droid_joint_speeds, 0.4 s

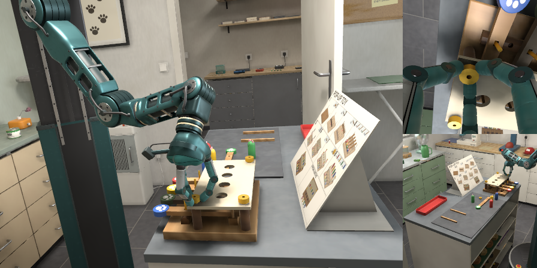R joints -42 30 76 -41 -102 -101, 470 257 110, -1 0 -100, -68 73 1, 20, tips 0 -18 152, 15 9 152, -17 10 152. Torso joints 768. Base. Camera 1151 66 466, -91 30 -28, 34 94 -10

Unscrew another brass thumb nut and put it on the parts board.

[0.18, -0.36, 0.60, 0.89, 0.91, -1.94, 0.96, 0.000, 0.000, 0.000, 0.000, 0.000, 0.000, 0.000, 0.000, 0.000, 0.000, 0.000, 0.000, 0.000]
